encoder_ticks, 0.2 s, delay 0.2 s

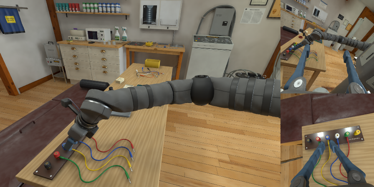R joints 76 -6 -87 68 -146 71 20, 617 235 58, 43 38 -82, 66 -75 0, 16. L joints -31 33 63 138 -73 88 -55, 290 316 299, 54 -84 -7, -80 -54 28, 124. Camera 174 234 484, 71 -51 -48, -57 -82 3
2910,1978,1052,2825,392,2851,2275,16,1690,2425,2768,3618,1219,3045,1425,124

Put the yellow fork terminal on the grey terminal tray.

2885,1955,1052,2760,402,2810,2247,16,1690,2425,2768,3618,1219,3045,1425,124
